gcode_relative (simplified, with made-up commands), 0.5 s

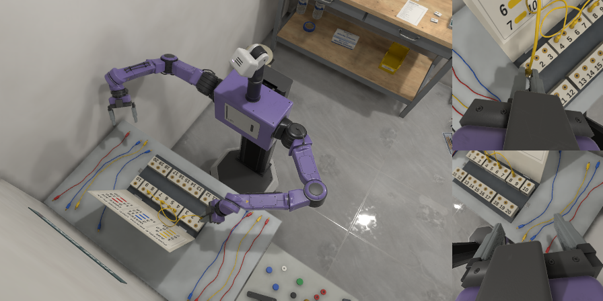R 447 -470 1115, 48 49 -73, 72 -69 1, 94. L 580 118 1020, 44 -42 -79, -75 -65 -7, 11. Base. Camera 829 405 2477, -36 -25 -90, -59 81 1

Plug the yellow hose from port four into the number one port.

T2 G91 G1 X16.0 Y-17.4 Z-53.3 A-2.6 B-0.3 C0.6 S0.4
